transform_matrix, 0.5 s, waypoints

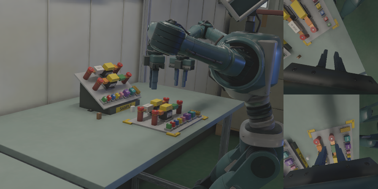R 312 -140 153, 0 1 -100, -97 24 0, 28. L 348 187 202, 0 1 -100, -52 85 1, 22. Base. Camera -12 1431 480, 30 -92 -24, -94 -32 7
right matrix: -0.238 -0.971 0.002 0.312 -0.971 0.238 0.009 -0.140 -0.009 0.000 -1.000 0.153; gripper: 0.028
left matrix: -0.855 -0.519 -0.005 0.348 -0.519 0.854 0.013 0.187 -0.003 0.013 -1.000 0.202; gripper: 0.022
base: 0.000 0.000 0.000

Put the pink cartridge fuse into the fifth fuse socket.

right matrix: -0.231 -0.973 -0.004 0.332 -0.973 0.231 0.001 -0.189 0.000 0.004 -1.000 0.184
left matrix: -0.855 -0.519 -0.005 0.348 -0.519 0.854 0.014 0.187 -0.003 0.014 -1.000 0.202
